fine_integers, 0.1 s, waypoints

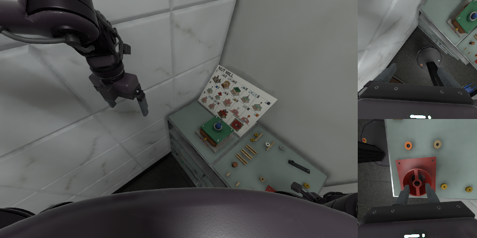R 95 -475 101, 0 1 -100, 67 -74 -1, 42. L 393 148 441, 0 0 -100, -34 -94 0, 110. Base. Camera 125 -5 747, 58 -2 -82, -4 -100 0
9469,-47478,10129,-29237,-11325,9,4189,39348,14751,44052,-30926,5422,69,11000,0,0,0

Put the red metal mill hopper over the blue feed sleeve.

9472,-47424,9696,-29216,-11424,17,4189,39344,14748,44055,-30953,5275,46,11000,67,0,2
